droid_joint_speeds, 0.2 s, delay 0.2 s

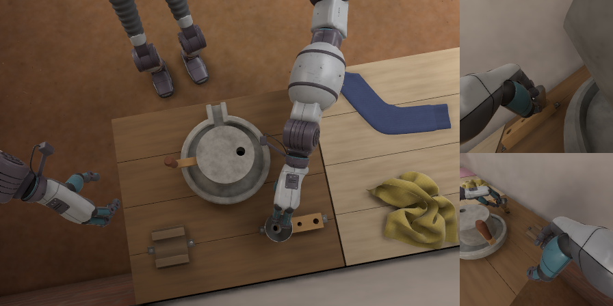R joints 52 65 -22 119 74 -70 34, 628 -297 962, -18 33 -93, 98 18 -12, 62, tips 21 16 153, 30 99 154, 6 99 154. L joints 63 40 -51 92 26 -19 27, 867 108 827, 52 -30 -80, -69 41 -60, 3, tips 21 -45 154, 30 -68 155, 5 -68 155. Torso joints 446. Camera 784 -5 1881, -13 5 -99, 38 93 0

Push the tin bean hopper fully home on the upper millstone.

[0.00, 0.00, 0.00, 0.00, 0.00, 0.00, 0.00, 0.48, 0.000, 0.000, 0.000, 0.000, 0.000, 0.000, 0.000, 0.000, 0.000, 0.11, 0.06, 0.00, 0.13, 0.09, -0.15, 0.01, 1.00, 0.003, -0.015, -0.003, 0.000, 0.009, -0.003, 0.000, 0.000, 0.000, 0.000]
